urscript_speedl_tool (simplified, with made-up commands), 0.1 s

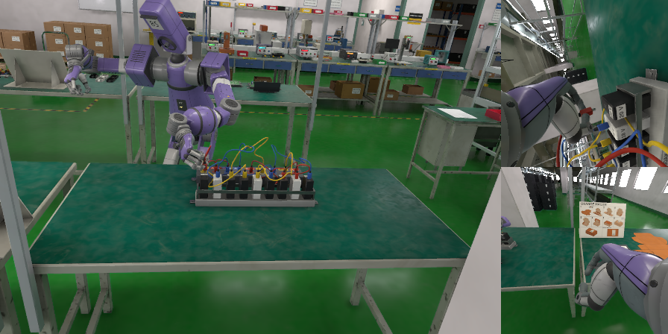R -707 428 1633, 48 87 -11, -25 2 -97, 9, tips 18 30 106, 18 64 108, 7 43 74, -10 40 66. L -114 542 1200, 86 44 -24, 27 -2 96, 2, tips 19 -34 107, 18 -57 108, 7 -46 62, -10 -43 56. Base. Camera 692, 3 40 91, 100 -7 0

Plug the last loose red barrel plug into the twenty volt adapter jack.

right: speedl(in_tool([0.000, 0.000, 0.000, 0.00, 0.00, 0.00]), a=5)
right: rq_move(232)
right: set_thumb([0.000, 0.000, 0.000])
right: set_index([0.000, 0.000, 0.000])
right: set_middle([0.000, 0.000, 0.000])
right: set_ring([0.000, 0.000, 0.000])
left: speedl(in_tool([0.025, 0.001, 0.007, -0.02, 0.03, 0.05]), a=5)
left: rq_move(255)
left: set_thumb([0.000, 0.000, 0.000])
left: set_index([0.000, 0.000, 0.000])
left: set_middle([0.000, 0.000, 0.000])
left: set_ring([0.000, 0.000, 0.000])
set_base([0.000, 0.000, 0.00])
